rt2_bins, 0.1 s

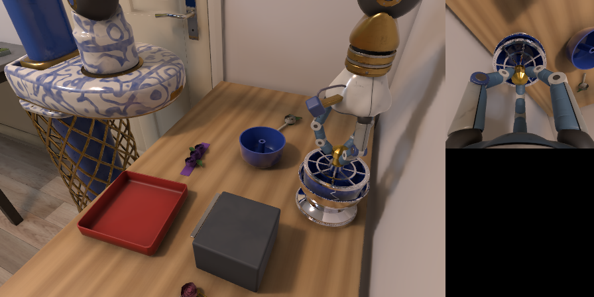R 658 -95 943, -1 0 -100, -43 90 0, 21, tips 0 -19 146, 17 9 146, -15 10 146. Base. Camera 643 -525 1256, -35 70 -62, 90 43 -3

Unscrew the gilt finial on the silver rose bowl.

0 128 128 129 127 128 162 243 128 128 128 128 128 128 128 128 128 128 128 128
